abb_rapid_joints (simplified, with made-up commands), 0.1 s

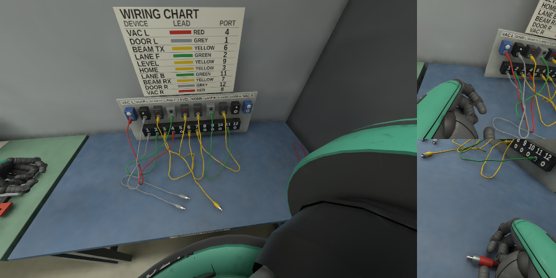R joints -45 29 52 87 94 -81 -70, 117 -521 7, -12 30 -95, 93 36 0, 11, tips 17 28 107, 18 65 108, 6 44 75, -10 40 66, -21 39 60. L joints 28 68 -29 87 121 -59 -2, 481 289 224, -22 -73 -65, -97 24 5, 11, tips 18 -28 106, 17 -65 108, 6 -43 74, -10 -40 66, -21 -39 60. Torso joints 385. Base. Head -28 45. Camera 79 -38 595, 61 -33 -72, -47 -88 1
T_ROB_R: MoveAbsJ [-45.3,28.7,51.9,86.7,93.6,-81.5,-70.2], v10, fine, tool0;
T_ROB_R: g_MoveTo 11.0;
T_ROB_R: Set_thumb [17.4,28.5,106.6];
T_ROB_R: Set_index [17.7,65.3,107.7];
T_ROB_R: Set_middle [6.0,43.7,74.6];
T_ROB_R: Set_ring [-9.7,40.4,66.3];
T_ROB_R: Set_little [-21.5,38.8,60.0];
T_ROB_L: MoveAbsJ [28.4,67.5,-29.4,87.4,120.8,-58.6,-2.5], v10, fine, tool0;
T_ROB_L: g_MoveTo 11.4;
T_ROB_L: Set_thumb [17.8,-28.1,105.9];
T_ROB_L: Set_index [17.4,-65.4,108.2];
T_ROB_L: Set_middle [6.4,-43.4,73.9];
T_ROB_L: Set_ring [-10.0,-39.9,66.0];
T_ROB_L: Set_little [-21.2,-39.2,59.6];
Set_torso [385.0];
Set_base [0.0,0.0,0.0];
Set_head [-27.9,44.9];

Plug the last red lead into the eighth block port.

T_ROB_R: MoveAbsJ [-44.8,28.2,50.9,85.9,93.1,-80.8,-71.1], v60, fine, tool0;
T_ROB_R: g_MoveTo 11.4;
T_ROB_R: Set_thumb [17.7,28.7,106.6];
T_ROB_R: Set_index [17.5,65.4,107.9];
T_ROB_R: Set_middle [5.6,43.9,74.0];
T_ROB_R: Set_ring [-9.8,40.8,66.0];
T_ROB_R: Set_little [-20.9,39.2,59.7];
T_ROB_L: g_MoveTo 11.9;
T_ROB_L: Set_thumb [17.7,-27.3,106.7];
T_ROB_L: Set_index [17.4,-65.2,108.2];
T_ROB_L: Set_middle [6.4,-43.0,73.8];
T_ROB_L: Set_ring [-10.1,-40.1,65.4];
T_ROB_L: Set_little [-21.0,-39.2,59.7];
Set_base [0.0,-0.2,0.0];
Set_head [-27.7,44.9];
